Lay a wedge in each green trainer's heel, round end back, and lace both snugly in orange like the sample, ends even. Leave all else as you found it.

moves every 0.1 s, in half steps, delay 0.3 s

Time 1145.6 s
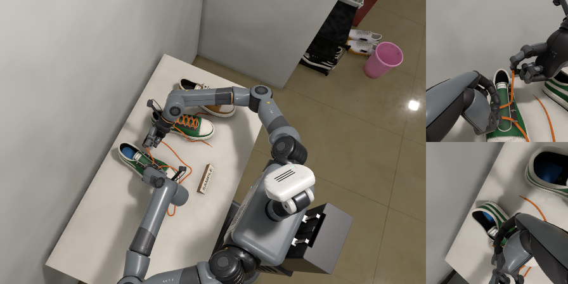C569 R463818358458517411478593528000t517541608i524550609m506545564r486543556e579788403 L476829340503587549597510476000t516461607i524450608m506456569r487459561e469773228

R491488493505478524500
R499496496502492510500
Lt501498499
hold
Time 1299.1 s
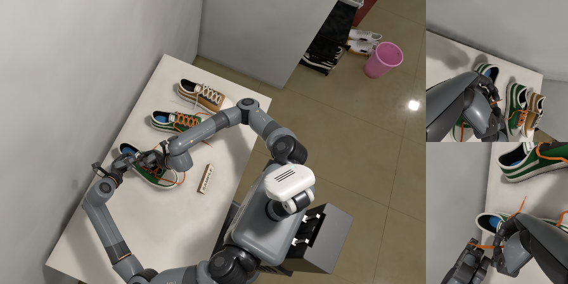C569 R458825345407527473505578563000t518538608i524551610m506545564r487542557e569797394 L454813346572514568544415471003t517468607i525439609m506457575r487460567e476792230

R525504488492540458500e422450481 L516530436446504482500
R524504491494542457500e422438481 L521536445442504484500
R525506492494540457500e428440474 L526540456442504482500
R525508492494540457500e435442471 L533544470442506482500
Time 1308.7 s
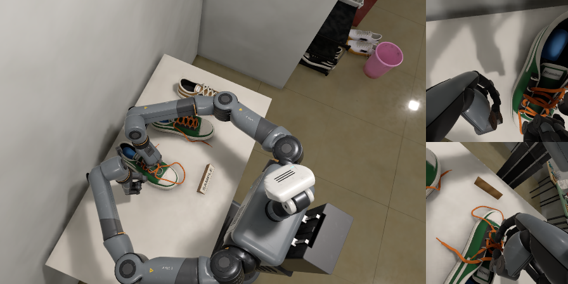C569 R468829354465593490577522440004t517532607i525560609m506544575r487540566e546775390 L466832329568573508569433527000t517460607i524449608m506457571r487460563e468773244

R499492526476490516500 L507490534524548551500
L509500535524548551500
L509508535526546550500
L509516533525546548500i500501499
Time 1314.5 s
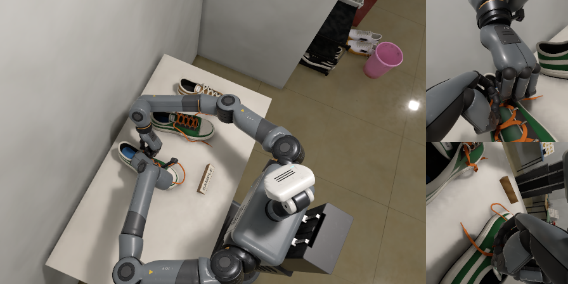C569 R466839361460585467586522453000t517540608i524549609m506544572r487541564e547780389 L463838349494598521580517443000t516459607i524450608m506455563r486457556e467771241

Rm500500497r500500497
Rm500500497r500500497
Rm500500497
Rm500500497r500501497
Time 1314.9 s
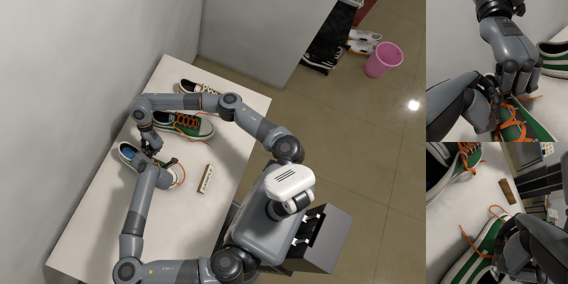C569 R467837361460585467586522453000t516540607i524549609m506544569r487541561e548780390 L463838349494598521580517443000t516459607i524450608m506455563r486457556e467771241

Rm500500497
L502496499
Rm500501498r500501499 L502482495502498499500
R500498500501498502500 L503468490503496497500
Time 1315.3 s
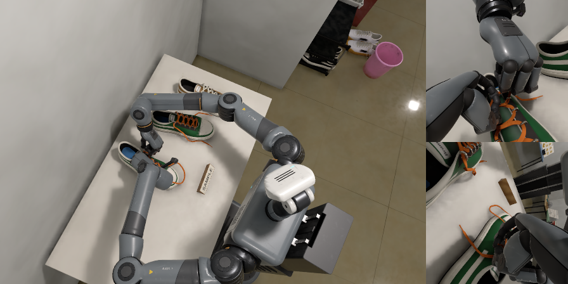C569 R467837361460585467586522453000t516540608i524548609m506544565r487541557e547780390 L463838349494598521580517443000t516459607i524450608m506455563r486457556e467771241

R503490503501492508500 L509466486507490491500
R505482509502486516500r500501500 L517472483513482484500
R504480511504478526500 L522480481520474479500
R501482513504470537500 L524484480523470476500
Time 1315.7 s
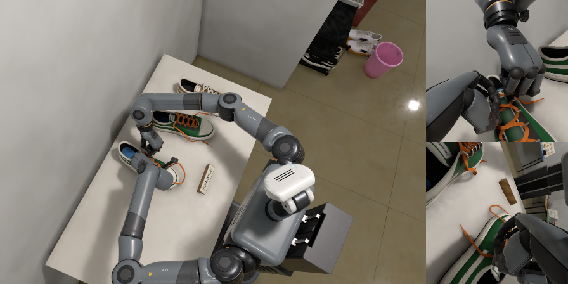C569 R467837362459585466586524456000t516540608i524549609m506545563r486542557e548780391 L464833348497597524583516446000t516459607i524450608m506455563r486457556e467769238

R498484511505466541500 L524486480524470474500
R497484510505464541500 L524488480523472476500
R497482508506464543500 L516492487514482486500
R496484506506466543500 Lt501499499i500502499
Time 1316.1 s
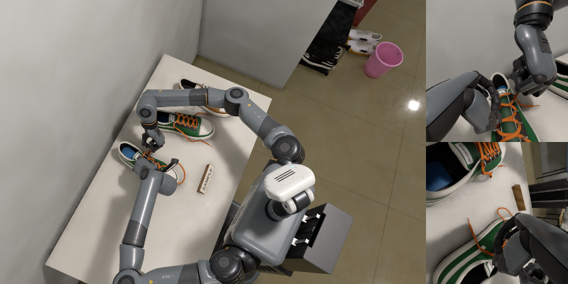C569 R466832364446574459584547475000t516540608i524549609m506545563r486543557e555778397 L469829344507592540594507467000t516459607i524450608m506455563r486457556e468772231

R493482505506466543500 Lt501500500i500501500m500500502r500501502
R493482505506464543500 Lm500501503r500501503
R492480501506464543500t502503499i500499499m500500501 Lm500501504r500501503
R490480497505464541500t502502499i500500499m500499503r500499502 Li500501499r500501502
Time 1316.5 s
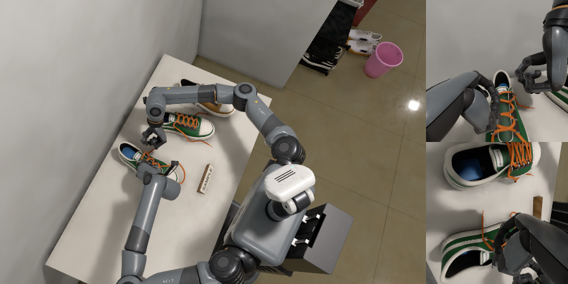C569 R465827365437555445565576502000t516540608i524548609m506545563r486543557e563778401 L472828343509588546597503475000t516460607i524450608m506455564r486458557e469773229

R490482497506466543500t501501499i500501499m500499505r500498504 Lm500500502r500501502
R489482498506466543500m500499505r500498505
R488482496506464543500i500499499 Li500501499m500500501
R487482494506464543500r500500501
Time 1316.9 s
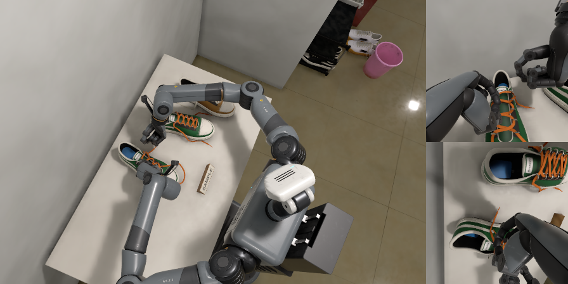C569 R463823364438540432540590518000t516540608i524550609m506544566r487542558e570780403 L472828342509588546597503475000t516460607i524450608m506456568r487459560e469773229

R486482492504464543500
R486482491504464543500
R486484491506464543500
R485484489506466543500
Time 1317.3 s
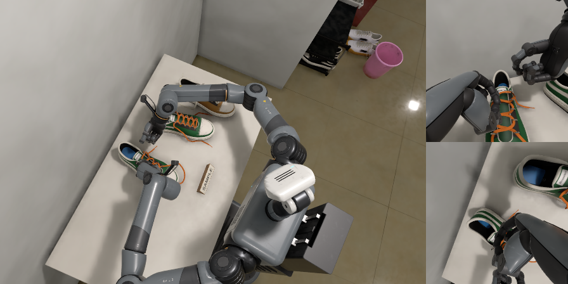C569 R460818363448525418503596528000t516540607i524551608m506544569r487541561e573784403 L472828343509589546597503475000t516460607i524449608m506456568r487459561e469773229

R482484488506466543500
R484486487505466541500
R490492491504480526500
hold
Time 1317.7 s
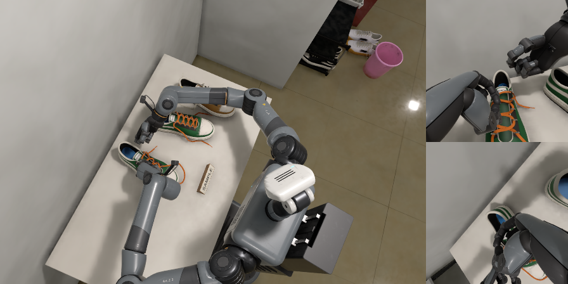C569 R457815360465516408465589528000t516540607i524550608m506544569r487541561e573790400 L472828343509589546597503475000t516460607i524449608m506456568r487459561e469773229

hold
hold
Rt501500499i500500499
Rt501496500i501505500m500500502r500499502
